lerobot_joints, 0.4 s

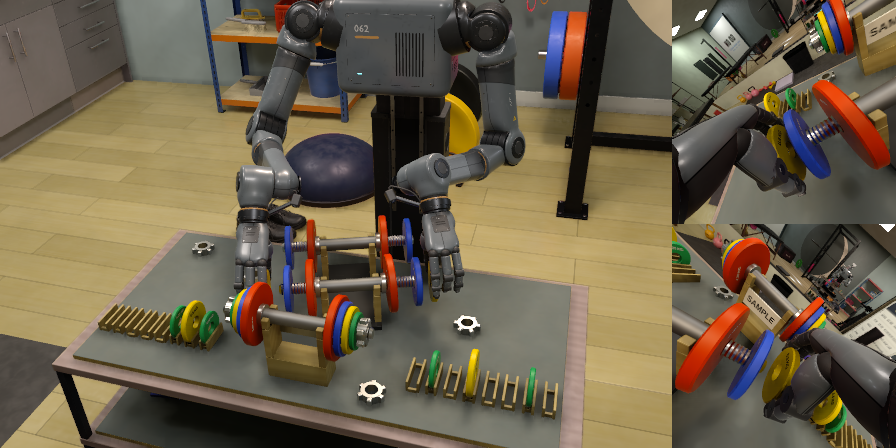R joints 22 22 -27 89 16 -59 23, 654 -155 863, 7 3 -100, 98 20 8, 74, tips 17 4 123, 29 102 123, 6 88 124, -16 89 121. L joints 3 14 -28 107 -21 -79 56, 539 188 860, 7 3 -100, -90 -42 -7, 72, tips 17 -2 125, 28 -99 125, 6 -83 124, -17 -92 121. Torso joints 709. Base. Camera 1695 380 1727, -80 -28 -53, -29 95 -6
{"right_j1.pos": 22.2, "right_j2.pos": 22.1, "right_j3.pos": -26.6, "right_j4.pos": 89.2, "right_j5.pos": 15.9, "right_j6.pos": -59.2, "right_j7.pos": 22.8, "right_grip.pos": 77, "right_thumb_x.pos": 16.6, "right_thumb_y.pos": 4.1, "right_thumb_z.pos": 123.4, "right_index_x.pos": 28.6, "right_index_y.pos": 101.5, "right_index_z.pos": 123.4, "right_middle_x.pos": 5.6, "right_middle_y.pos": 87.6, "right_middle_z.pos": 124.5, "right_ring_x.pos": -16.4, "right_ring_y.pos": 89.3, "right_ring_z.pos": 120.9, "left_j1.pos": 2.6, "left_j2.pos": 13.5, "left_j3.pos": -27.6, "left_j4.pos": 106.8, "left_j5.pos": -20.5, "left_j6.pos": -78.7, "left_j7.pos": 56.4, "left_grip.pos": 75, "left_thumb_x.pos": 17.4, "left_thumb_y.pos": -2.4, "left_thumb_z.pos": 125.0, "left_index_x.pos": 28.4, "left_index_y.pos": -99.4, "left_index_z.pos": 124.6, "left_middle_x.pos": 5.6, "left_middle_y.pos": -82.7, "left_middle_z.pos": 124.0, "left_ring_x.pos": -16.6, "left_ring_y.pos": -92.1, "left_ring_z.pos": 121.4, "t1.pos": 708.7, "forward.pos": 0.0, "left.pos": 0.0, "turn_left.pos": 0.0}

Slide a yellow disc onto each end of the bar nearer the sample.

{"right_j1.pos": 21.5, "right_j2.pos": 20.9, "right_j3.pos": -27.7, "right_j4.pos": 90.7, "right_j5.pos": 14.8, "right_j6.pos": -59.7, "right_j7.pos": 23.6, "right_grip.pos": 62, "right_thumb_x.pos": 19.4, "right_thumb_y.pos": 21.4, "right_thumb_z.pos": 122.5, "right_index_x.pos": 26.7, "right_index_y.pos": 84.7, "right_index_z.pos": 125.4, "right_middle_x.pos": 5.6, "right_middle_y.pos": 89.6, "right_middle_z.pos": 124.5, "right_ring_x.pos": -16.6, "right_ring_y.pos": 89.1, "right_ring_z.pos": 120.9, "left_j1.pos": 4.7, "left_j2.pos": 11.3, "left_j3.pos": -29.3, "left_j4.pos": 104.8, "left_j5.pos": -22.8, "left_j6.pos": -80.6, "left_j7.pos": 58.1, "left_grip.pos": 59, "left_thumb_x.pos": 22.1, "left_thumb_y.pos": -37.7, "left_thumb_z.pos": 122.1, "left_index_x.pos": 24.4, "left_index_y.pos": -66.6, "left_index_z.pos": 125.6, "left_middle_x.pos": 5.6, "left_middle_y.pos": -82.6, "left_middle_z.pos": 124.0, "left_ring_x.pos": -17.0, "left_ring_y.pos": -91.9, "left_ring_z.pos": 121.4, "t1.pos": 709.0, "forward.pos": -0.1, "left.pos": 0.0, "turn_left.pos": 0.0}
